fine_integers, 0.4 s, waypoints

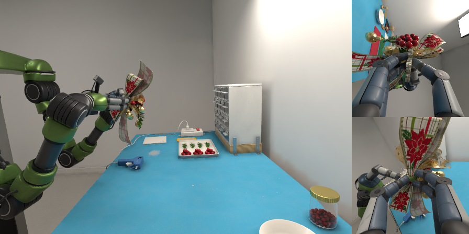R 597 -80 317, 60 79 -8, 74 -59 -31, 4, tips 0 -10 142, 12 15 147, -12 7 144. L 586 -32 311, 59 -81 3, 2 5 100, 0, tips 0 8 143, 12 -9 146, -12 -9 146. Camera 808 -790 364, -3 99 -17, 100 2 -6
59708,-8039,31683,-17801,-5548,-13994,391,0,-967,14246,1151,1531,14693,-1152,736,14414,58560,-3178,31083,14742,5158,4626,46,0,840,14347,1151,-906,14593,-1152,-925,14593

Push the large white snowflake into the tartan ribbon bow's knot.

59702,-7964,31693,-17780,-5542,-13983,0,0,834,13339,1152,-561,13795,-1152,-491,13852,58597,-3260,31130,14727,5150,4606,54,0,-1871,12614,1151,1458,13354,-1152,1358,13427
